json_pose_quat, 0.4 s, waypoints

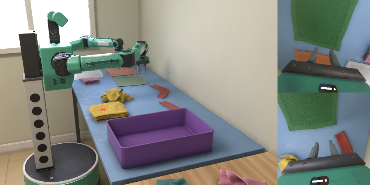R 672 -19 116, -1 0 -100, 100 -3 -1, 35. L 588 253 99, 11 0 -99, -99 3 -11, 40. Base. Camera -53 -2063 740, 30 89 -34, 94 -33 -2
{"right": {"position": [0.672, -0.019, 0.116], "rotation": [0.003, -0.717, -0.697, 0.004], "gripper": 0.035}, "left": {"position": [0.588, 0.253, 0.099], "rotation": [0.042, -0.695, 0.716, -0.039], "gripper": 0.040}, "base": [0.000, 0.000, 0.000]}

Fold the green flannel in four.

{"right": {"position": [0.722, 0.044, 0.058], "rotation": [0.001, -0.725, -0.689, 0.002]}, "left": {"position": [0.733, 0.259, 0.059], "rotation": [0.000, -0.690, 0.724, 0.000], "gripper": 0.037}}
